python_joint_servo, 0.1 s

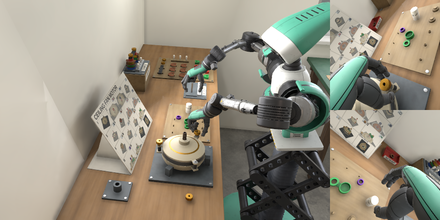R joints 98 75 -85 136 61 -75 64, 442 -209 151, 0 1 -100, 100 1 0, 51, tips 15 14 124, 23 80 125, 6 80 125, -10 40 66, -22 39 60. L joints 139 53 -137 135 70 -37 50, 404 93 104, -1 2 -100, -77 64 2, 35, tips 15 -22 124, 24 -71 126, 6 -72 125, -10 -40 66, -21 -39 59. Torso joints 235. Base. Camera 456 1283 926, 7 -85 -52, -99 -10 3
right.servo_j([1.708, 1.315, -1.485, 2.370, 1.067, -1.313, 1.110])
right.gripper.move(0.051)
right.move_thumb(0.015, 0.014, 0.124)
right.move_index(0.023, 0.080, 0.125)
right.move_middle(0.006, 0.080, 0.125)
right.move_ring(-0.010, 0.040, 0.066)
right.move_little(-0.022, 0.039, 0.060)
left.servo_j([2.433, 0.918, -2.390, 2.359, 1.221, -0.652, 0.871])
left.gripper.move(0.035)
left.move_thumb(0.015, -0.022, 0.124)
left.move_index(0.024, -0.071, 0.126)
left.move_middle(0.006, -0.072, 0.125)
left.move_ring(-0.010, -0.040, 0.066)
left.move_little(-0.021, -0.039, 0.059)
torso.move(0.235)
base.move(0.000, 0.000, 0.000)

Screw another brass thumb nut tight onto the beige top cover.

right.servo_j([1.707, 1.318, -1.485, 2.371, 1.067, -1.311, 1.108])
right.move_middle(0.006, 0.079, 0.125)
right.move_little(-0.022, 0.039, 0.059)
left.servo_j([2.276, 0.902, -2.204, 2.414, 1.013, -0.980, 1.373])
left.move_index(0.024, -0.072, 0.126)
left.move_ring(-0.010, -0.040, 0.065)
